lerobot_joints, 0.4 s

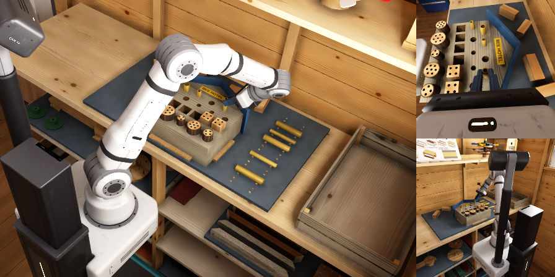R joints 28 25 98 38 84 -133, 529 -96 1027, -1 70 -71, 100 2 0, 13. Torso joints 441. Base. Camera -523 -658 2049, 60 36 -71, 58 -81 9
{"j1.pos": 28.2, "j2.pos": 25.2, "j3.pos": 98.0, "j4.pos": 38.1, "j5.pos": 84.0, "j6.pos": -132.7, "grip.pos": 12, "t1.pos": 440.8, "forward.pos": 0.0, "left.pos": 0.0, "turn_left.pos": 0.0}

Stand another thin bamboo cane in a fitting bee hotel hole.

{"j1.pos": 28.2, "j2.pos": 26.8, "j3.pos": 99.7, "j4.pos": 38.4, "j5.pos": 81.2, "j6.pos": -134.7, "grip.pos": 0, "t1.pos": 440.9, "forward.pos": -0.2, "left.pos": 0.0, "turn_left.pos": 0.0}
